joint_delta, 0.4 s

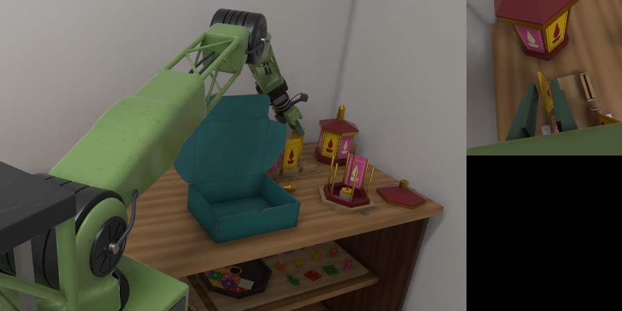R joints -10 70 52 134 -38 -106, 1242 103 114, 50 -36 -79, -54 -84 4, 22. Torso joints 767. Base. Camera -297 -432 681, 82 43 -39, 50 -86 9

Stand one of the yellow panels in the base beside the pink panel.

R500500501499501501478 B500500500
